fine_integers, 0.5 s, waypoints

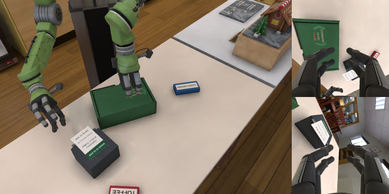R 628 -230 951, 94 33 -8, 17 -26 95, 34, tips 18 -25 147, 18 25 147, -18 25 147, -18 -25 147. L 582 48 992, 17 1 -98, 98 8 17, 29, tips 18 23 146, 18 -22 146, -18 -23 147, -18 23 147. Base. Camera 1140 -45 1570, -65 17 -74, 26 96 -1
62841,-22983,95095,13552,13962,16056,3407,1823,-2519,14655,1842,2488,14661,-1842,2504,14666,-1842,-2501,14673,58193,4759,99177,20434,22194,1932,2919,1807,2291,14642,1842,-2228,14643,-1842,-2271,14680,-1842,2299,14668,0,0,0

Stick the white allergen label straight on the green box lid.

61078,-18169,90057,9816,17369,15113,3382,1823,-2519,14651,1842,2453,14671,-1842,2553,14698,-1842,-2465,14696,58208,4779,99165,20433,22196,1930,2946,1809,2306,14643,1842,-2188,14632,-1842,-2305,14688,-1842,2334,14677,2,-5,1
